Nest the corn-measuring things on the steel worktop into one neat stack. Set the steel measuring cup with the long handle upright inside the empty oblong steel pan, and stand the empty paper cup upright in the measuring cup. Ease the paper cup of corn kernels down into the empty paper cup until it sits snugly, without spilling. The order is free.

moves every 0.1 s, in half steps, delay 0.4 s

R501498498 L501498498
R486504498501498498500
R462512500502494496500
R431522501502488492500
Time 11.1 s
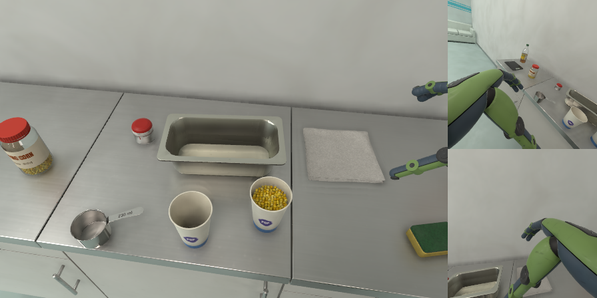C548 R568583330450564559542459581118t515472641i523610644m506610644e635507215 L433599239535568564585505448118t515527641i523390644m506390644e476509123

R405528500502484490500
R389532501504478486500
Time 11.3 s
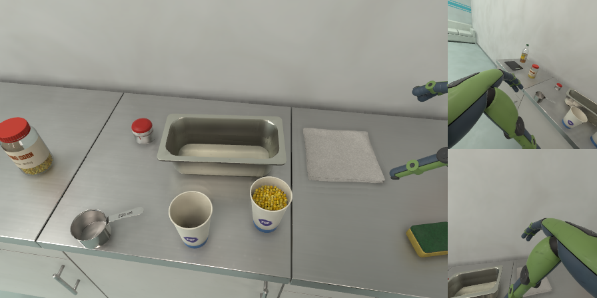C548 R567584330450564559542458581118t515472641i523610644m506610644e635507215 L433599239535568564585505448118t515527641i523390644m506390644e476509123

R380534502505476485500
R378536501506472483500
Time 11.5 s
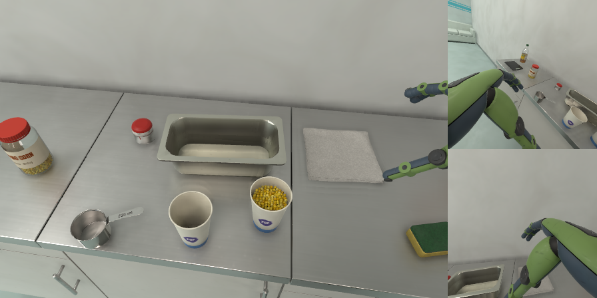C548 R564585330450565558540458581118t515472641i523610644m506610644e634507217 L433599239535568564585505448118t515527641i523390644m506390644e476509123

R377536500506472483500
R377536500507470481500
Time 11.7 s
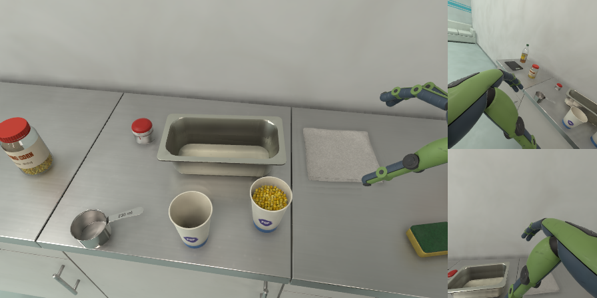C548 R555588330450566556534456583118t515472641i523610644m506610644e632507223 L433599239535568564585505448118t515527641i523390644m506390644e476509123

R378536501505468480500
R377536500505466480500
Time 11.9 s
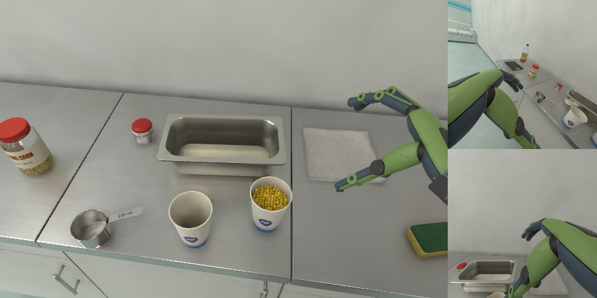C548 R544591330449568553525453585118t515472641i523610644m506610644e628508231 L433599239535568564585505448118t515527641i523390644m506390644e476509123

R377536500506466478500
R377534500507466479500
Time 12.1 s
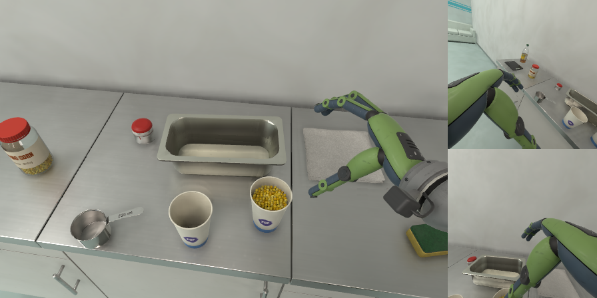C548 R531595330448571549512450586118t515472641i523610644m506610644e620510244 L433599239535568564585505448118t515527641i523390644m506390644e476509123

R378534501507464479500
R378536501507464479500
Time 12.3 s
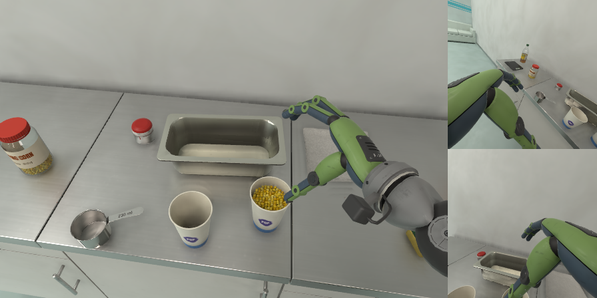C548 R522598330448573545503449586118t515472641i523610644m506610644e617511248 L433599239535568564585505448118t515527641i523390644m506390644e476509123

R377536503506464478500
R376536502506464478500
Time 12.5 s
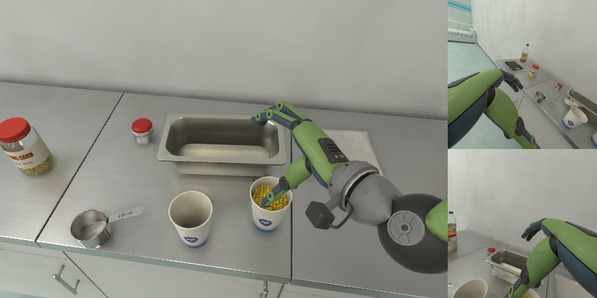C548 R508602330449576540488447584118t515472641i523610644m506610644e609514257 L433599239535568564585505448118t515527641i523390644m506390644e476509123

R376534502506464477500
R377534500508464477500
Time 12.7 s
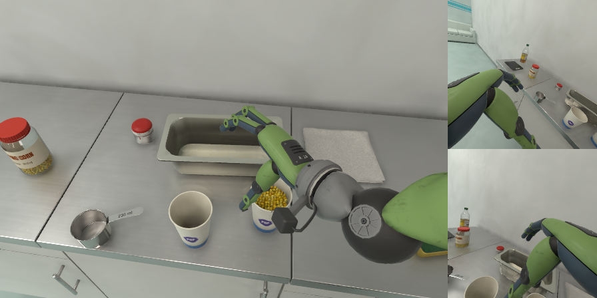C548 R498606330450579536475447581118t515472641i523610644m506610644e603517263 L433599239535568564585505448118t515527641i523390644m506390644e476509123

R377534500507464479500
R376534502507466481500
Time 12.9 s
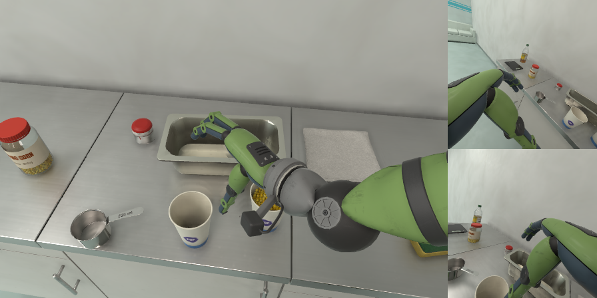C548 R489608330452581533466447578118t515472641i523610644m506610644e599519265 L433599239535568564585505448118t515527641i523390644m506390644e476509123

R376534502505468480500
R376536502505468480500
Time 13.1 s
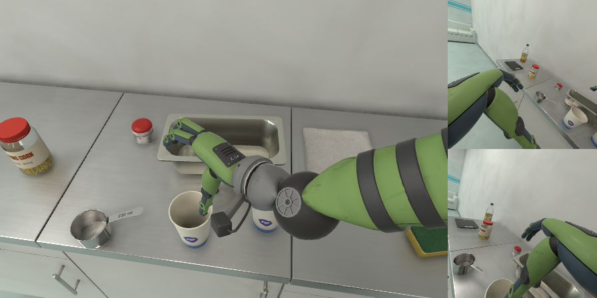C548 R478612330454584530454449573118t515472641i523610644m506610644e592522269 L433599239535568564585505448118t515527641i523390644m506390644e476509123

R377534500507468481500
R381542500506470483500
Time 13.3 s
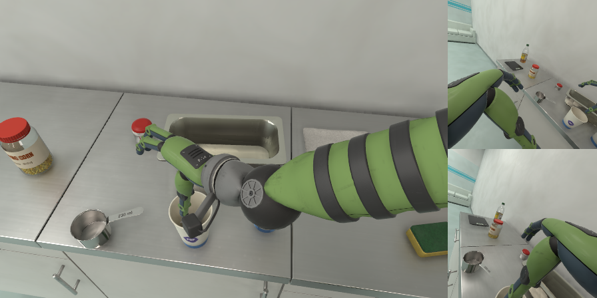C548 R465616330457587526440452564118t515472641i523610644m506610644e580528273 L433599239535568564585505448118t515527641i523390644m506390644e476509123

R385552500506472483500
R403570499505476485500
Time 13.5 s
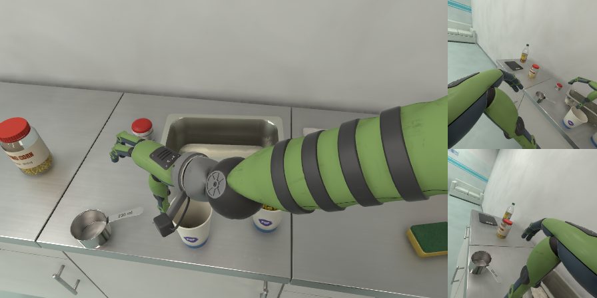C548 R456619330460589524434454559118t515472641i523610644m506610644e575530274 L433599239535568564585505448118t515527641i523390644m506390644e476509123

R425584500506478487500
R455586501504482491500
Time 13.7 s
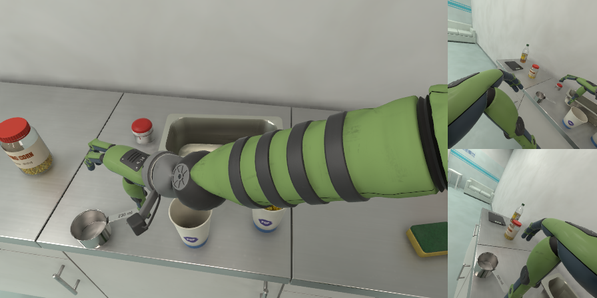C548 R446622330463591521425458551118t515472641i523610644m506610644e565535274 L433599239535568564585505448118t515527641i523390644m506390644e476509123

R477574502503486493500 L504498500
R493550501
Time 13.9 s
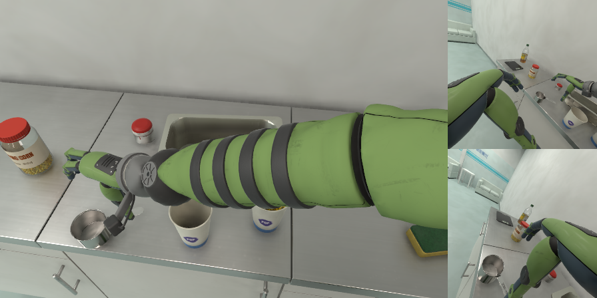C548 R433629330468593519418462543118t515472641i523610644m506610644e549544272 L433599239535568564585505448118t515527641i523390644m506390644e476509123

hold
hold
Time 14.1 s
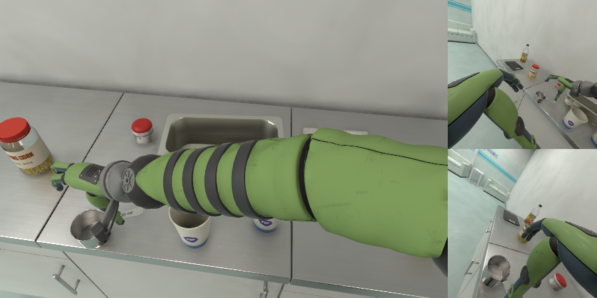C548 R428638330470593519414465537118t515472641i523610644m506610644e544552273 L433599239535568564585504448118t515527641i523390644m506390644e476509123

hold
R503498499500500500500
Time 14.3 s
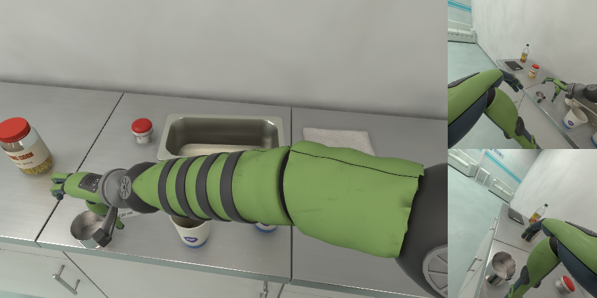C548 R427643330471594518412466534118t515472641i523610644m506610644e543556275 L433599239535568564585504448118t515527641i523390644m506390644e476509123

hold
R500502500t500503501i500497500m500497500
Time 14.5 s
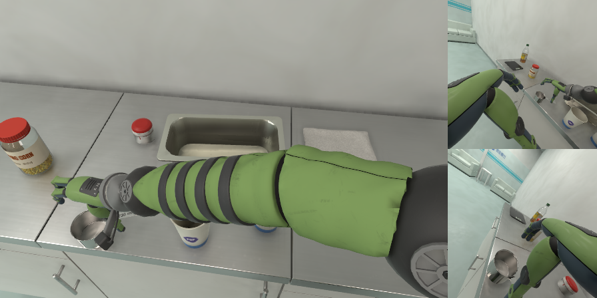C548 R427644330471594519412466534118t515472641i523610644m506610644e543557276 L433599239535568564585504448118t515527641i523390644m506390644e476509123

R490514502499500497500t500504502i500495500m500495500
R479530503496500494500i500495500m500495500
R472548503495500491500t500507501i500495500m500495500
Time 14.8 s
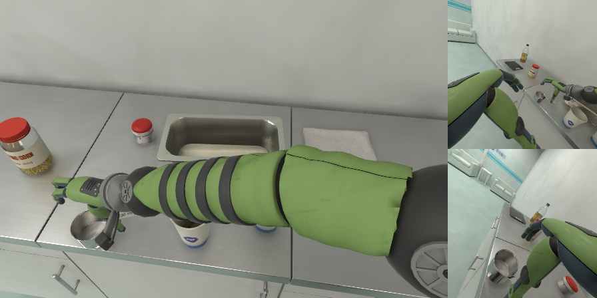C548 R427644330471594519412466534118t515472641i523610644m506610644e543557276 L433599239535568564585504448118t515527641i523390644m506390644e476509123

R472562503498500490500t500505501i500495500m500495500
R479568501499500493500t500505500i500495500m500495500
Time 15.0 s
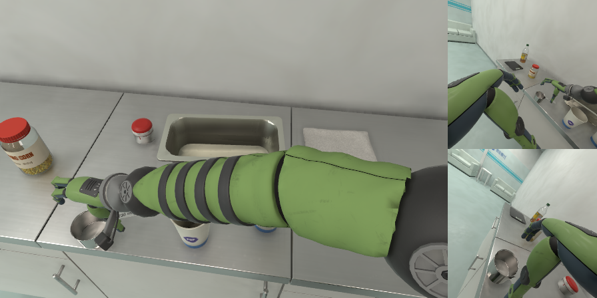C548 R427645331471594518412467534118t515475642i523607644m506608644e542558275 L433599239535568564585504448118t515527641i523390644m506390644e476509123

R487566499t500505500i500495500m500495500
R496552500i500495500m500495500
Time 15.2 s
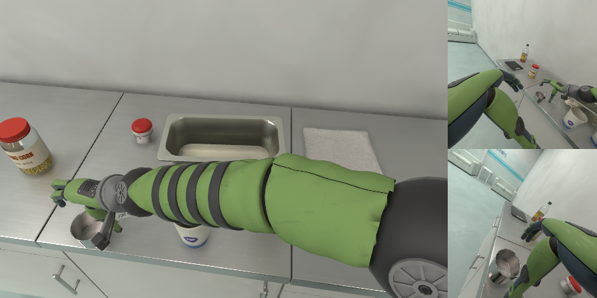C548 R425648331473595517411469534114t515476642i523605644m506606644e539559275 L433599239535568564585504448118t515527641i523390644m506390644e476509123

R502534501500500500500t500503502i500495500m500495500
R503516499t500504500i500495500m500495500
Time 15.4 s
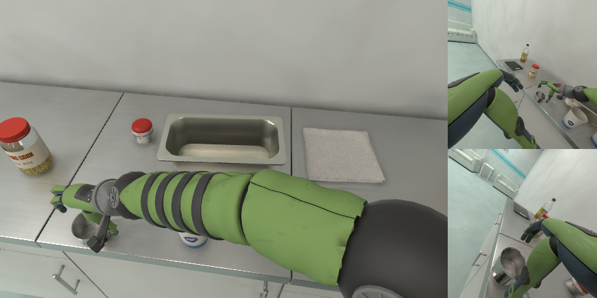C548 R422655331477596516410472534105t515481643i523601644m506602644e532567272 L433599239535568564585504448118t515527641i523390644m506390644e476509123

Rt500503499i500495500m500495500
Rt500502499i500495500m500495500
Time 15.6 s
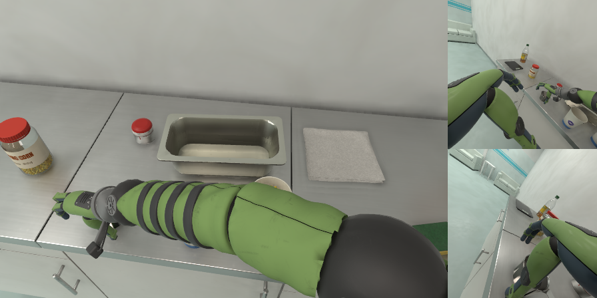C548 R421661331477596516410473534098t515485643i523598644m506599644e531571273 L433599239535568564585504448118t515527641i523390644m506390644e476509123

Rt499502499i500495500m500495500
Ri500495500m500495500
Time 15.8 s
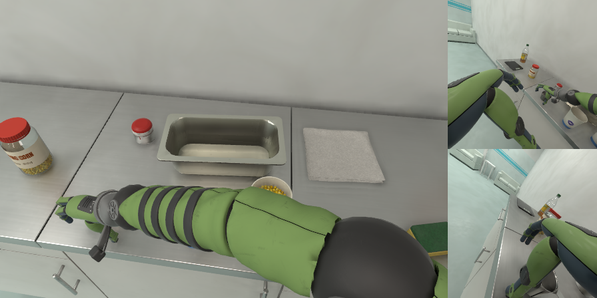C548 R421663331477596516410473534094t516486644i523595644m506596644e531572273 L433599239535568564585504448118t515527641i523390644m506390644e476509123

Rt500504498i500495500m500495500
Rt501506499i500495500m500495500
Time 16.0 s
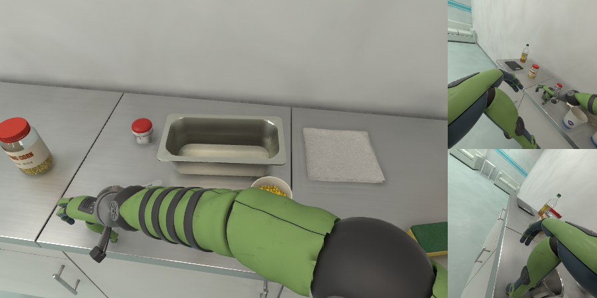C548 R421663331477596516410473534089t516488643i523592644m506592644e531573273 L433599239535568564585504448118t515527641i523390644m506390644e476509123

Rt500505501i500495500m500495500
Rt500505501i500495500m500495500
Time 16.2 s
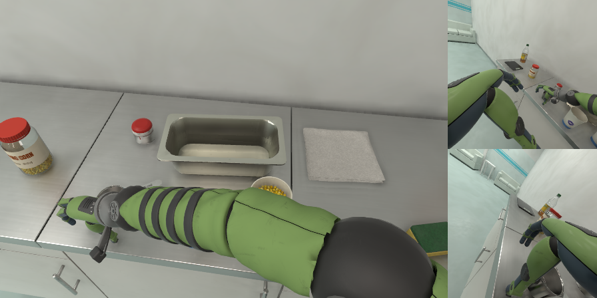C548 R421663331477596516410473534088t515486644i523589644m506589644e531573273 L433599239535568564585504448118t515527641i523390644m506390644e476509123

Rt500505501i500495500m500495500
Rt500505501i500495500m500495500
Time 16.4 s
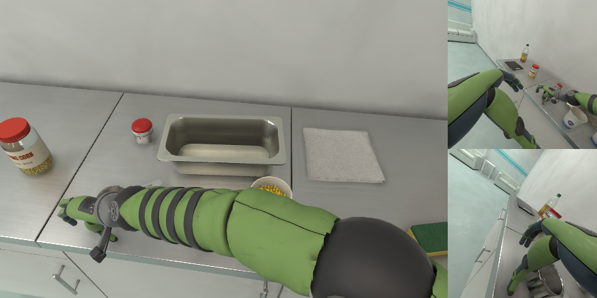C548 R421663331477596516410473534080t515490643i523586644m506586644e531573273 L433599239535568564585504448118t515527641i523390644m506390644e476509123

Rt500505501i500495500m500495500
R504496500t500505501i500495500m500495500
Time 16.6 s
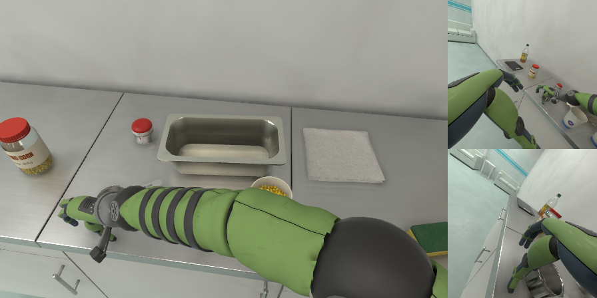C548 R421663331477596516410473534075t515493644i523583644m506583644e531573273 L433599239535568564585504448118t515527641i523390644m506390644e476509123

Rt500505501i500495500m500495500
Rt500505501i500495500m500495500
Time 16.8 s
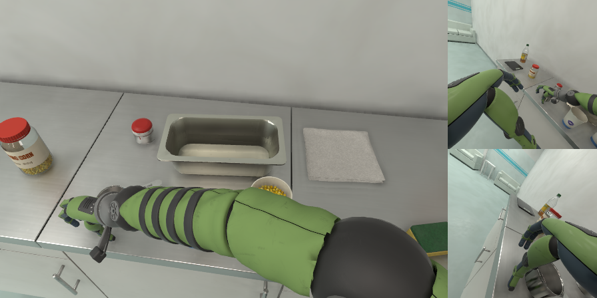C548 R421663331477596516410473534068t515497644i523579644m506580644e531573273 L433599239535568564585504448118t515527641i523390644m506390644e476509123

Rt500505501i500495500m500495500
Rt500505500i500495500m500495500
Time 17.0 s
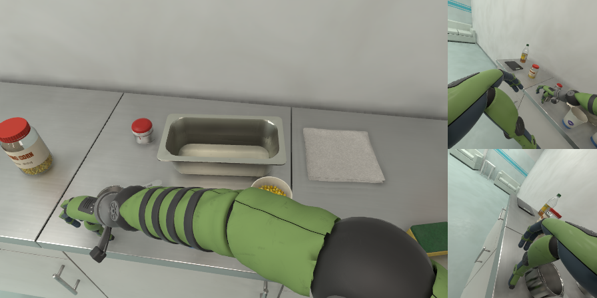C548 R421663331477596516410473534062t515499645i523576644m506577644e531572273 L433599239535568564585504448118t515527641i523390644m506390644e476509123

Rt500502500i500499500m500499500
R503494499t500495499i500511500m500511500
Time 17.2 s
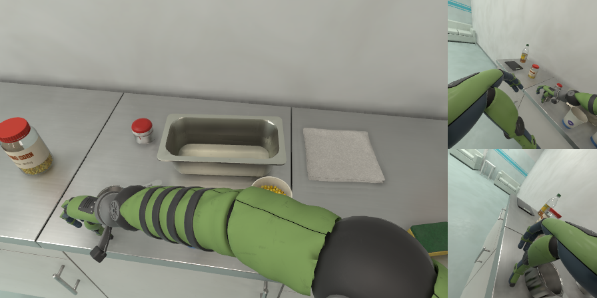C548 R421663331477596516410473534056t515502645i523573644m506574644e531572273 L433599239535568564585504448118t515527641i523390644m506390644e476509123

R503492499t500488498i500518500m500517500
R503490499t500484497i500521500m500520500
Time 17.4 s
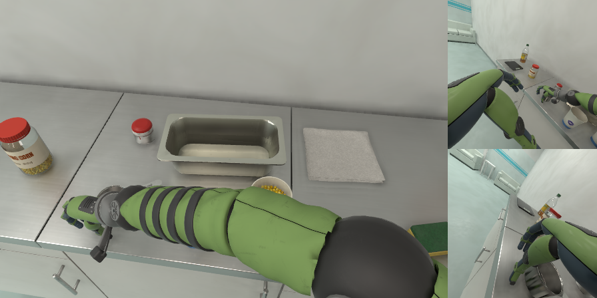C548 R421663331477596516410473534052t515504646i523571644m506571644e531572273 L433599239535568564585504448118t515527641i523390644m506390644e476509123

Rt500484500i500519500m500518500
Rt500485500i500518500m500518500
